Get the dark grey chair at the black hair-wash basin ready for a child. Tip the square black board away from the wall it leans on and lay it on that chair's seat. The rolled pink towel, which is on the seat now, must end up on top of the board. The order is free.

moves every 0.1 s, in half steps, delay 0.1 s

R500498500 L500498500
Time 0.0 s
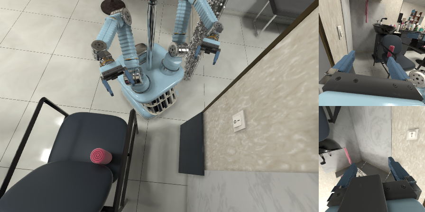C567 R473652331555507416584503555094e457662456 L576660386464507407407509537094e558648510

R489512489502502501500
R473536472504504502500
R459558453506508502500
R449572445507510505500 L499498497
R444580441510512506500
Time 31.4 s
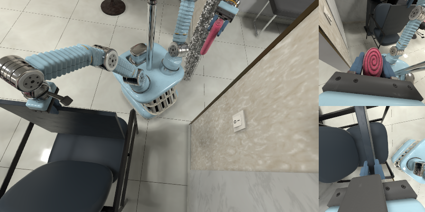C567 R411650300487599496509506599018e450640358 L579634408455557432416499555045e560640500

R501510477493502501500e505504509
R503506510e509492536
R503506529499500502500e511486552
R507500546490500498500e516476584
R508514559483498500513e520472612
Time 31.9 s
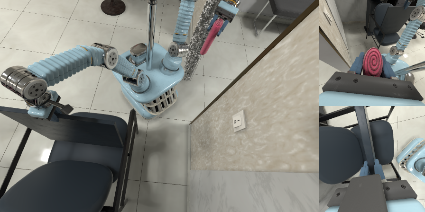C567 R410656300486598489510512599018e452636368 L579634408455558432416499555045e561641500

R509518573480498501500
R507520583478500500500
R510526588474498496500
R510532593471496491500
R510536586472492484500
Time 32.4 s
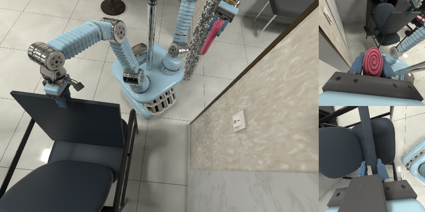C567 R413662321488594468509533594031e459632404 L580634409455557432416499555045e561641499

R508542577475490477500 L495498496
R507546572474486472500 L473504481498504499500
R507546572473484472500 L447510461500508500500
R508544570472482474500 L425516446500512500500
R509544568474482474500 L413518437500514500500
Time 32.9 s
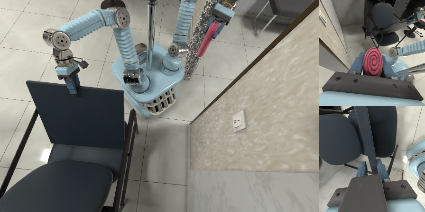C567 R415673340511584446507553584032e458642431 L570636402452557434419500559045e561641499

R509548568474482474500e466572594 L408520435500516500500
R507550568472482478468 L404520438500516500500
R506556571471488486500 L402518439500514500500
R506560571470494494500 L401516441500514500500
R506566569470498499500e534582581 L402516443499512502500
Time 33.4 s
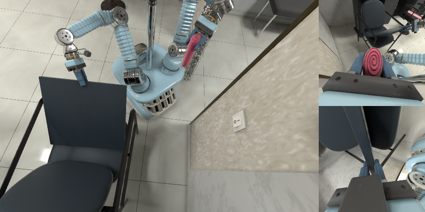C567 R417688357529565430506572569019e455662455 L546642387444558441428500569045e564638493

R505570567472498500500e551562562 L401518445499512502500
R505578552472500500500e551540540 L399518446499512502500
R503584529472500500500e535528525 L401518447500510500500
R503592508472500500500e511524515 L398516448500510500500
R500592496472500500500e488522508 L398516448499508502500
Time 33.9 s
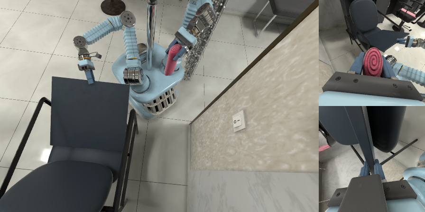C567 R418710367528541413503590544018e464677468 L521647373438558447435500576045e570634480

R498588488474500500500e472524506 L398518448499508502500
R497580486477500499500e461530506 L397520450499508502500
R500574485478500500500e455534504 L399520451499506502500
R500570485478498500500e452534502 L399522451499506502500
R501566487480498501500e450536497 L399522451499506502500
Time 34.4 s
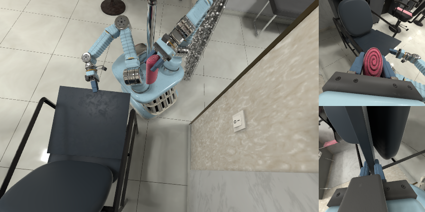C567 R418732363527521406502598522018e454687470 L495653361435558451440500580045e577632456

R502560490483498500500e452536496 L400526449
R500554494485500500500e458536496 L402528449500504500500e453502408
R502550496487500501500e463536496 L402530449e431502425
R503544499487500499500e469536496 L404532450497502501500e420504437
R501540503489500500500e469528492 L404536448497502501500e414508441
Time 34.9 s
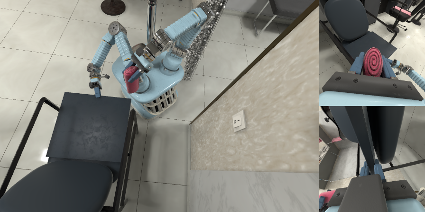C567 R418747362527506404500600507018e445699469 L470661349433558453443500582045e565633433

R501536503489498500500e466518488 L407538447e408514445
R501534503491498501529e463510485 L408542445500502500500e403520448
R502520501e471498486 L410546446e401526451
R503502499500498500500e481482488 L413548448
R502498501e486480488 L415552448
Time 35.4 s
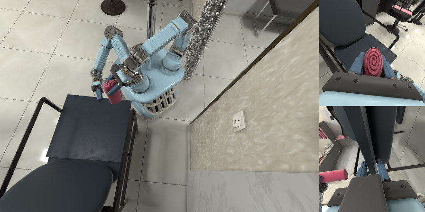C567 R418754362527500404500600500046e438701467 L446672336432558455444500583045e541638420

R500498506e487480488 L418556447
R493498527500500500500e490466487 L420560446
R485498552e490452483 L424566448499500502500
R480498570e489446478 L430572448
R477494577e490450477 L438576451
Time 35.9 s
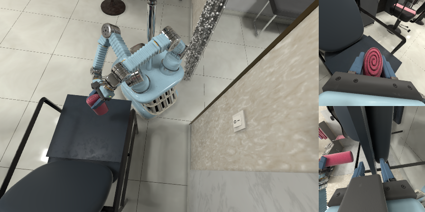C567 R415755371527500404500600500047e435692463 L426688323432558455444500583045e523653406

R477482577e502458486 L450570458
R480468572e515466495 L463558468
R486456557e520464497 L482534480
R491454539
R496466520 L503496499
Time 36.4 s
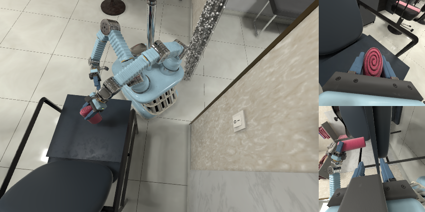C567 R411747387527500404500600500047e438682461 L418701316432557454444500583045e514665400

R499484508
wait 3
L502496501
hold
L503496499
hold
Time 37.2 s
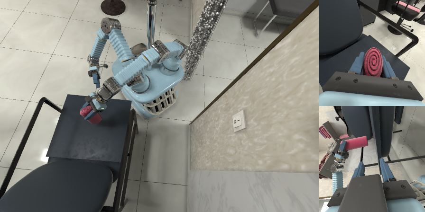C567 R410746388527500404500600500047e439681461 L418701316432557454444500583045e514665400

L503496499
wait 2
L501518503
L503540503
L501550503
L501544503
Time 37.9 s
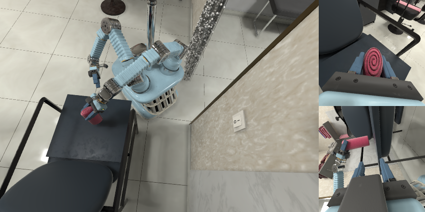C567 R410746388527500404500600500047e439681461 L418706316432557454444500583045e515665399

L502534501
L504526502e494504500
L504512502
hold
L502502501501502498500
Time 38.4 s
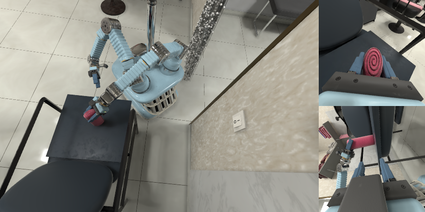C567 R410746388527500404500600500047e439681461 L418713317432557454444500583045e514666399

hold
hold
L502502501
L502502501500500500540
L500504500500500500540
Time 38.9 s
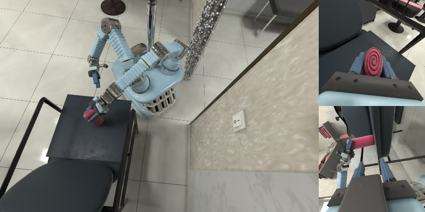C567 R410746388527500404500600500047e439681461 L418713317432557455445500583048e515666398

L500502500498500499540
L502496501498500499531
hold
hold
L510488506
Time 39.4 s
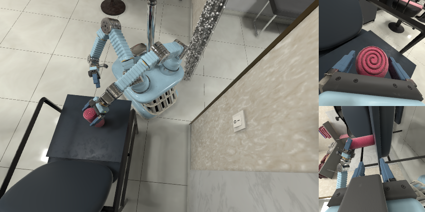C567 R410746388527500404500600500047e439681461 L418714317432557454445500583094e514666398

L527474518
L543458528
L551450534
L552438536
L554426537
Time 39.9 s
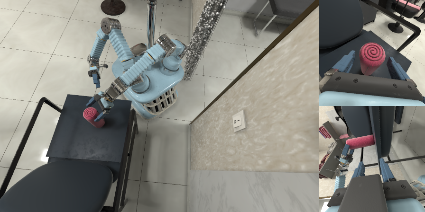C567 R410746388528500404500600500047e439681461 L428704323432557454445501583094e524654404

L551422534
L544430529
L531450519
L515474510
hold
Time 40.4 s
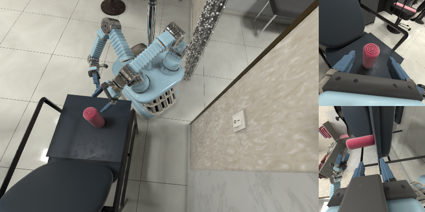C567 R410746388527500404500600500047e439681461 L437690329432557454445501583094e532645412

hold
hold
hold
hold
hold
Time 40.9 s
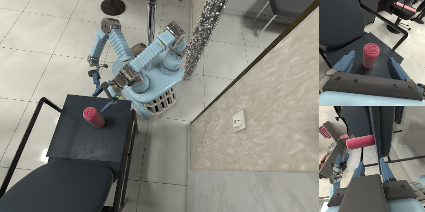C567 R410746388527500404500600500047e439681461 L437690329432557454445500583094e532645412

hold
hold
hold
hold
hold
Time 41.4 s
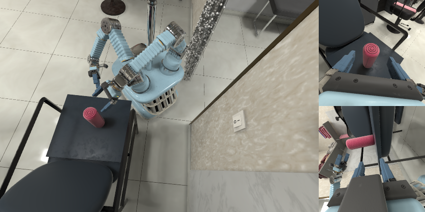C567 R410746388527500404500600500047e439681461 L437690329432557454445500583094e532645412

done
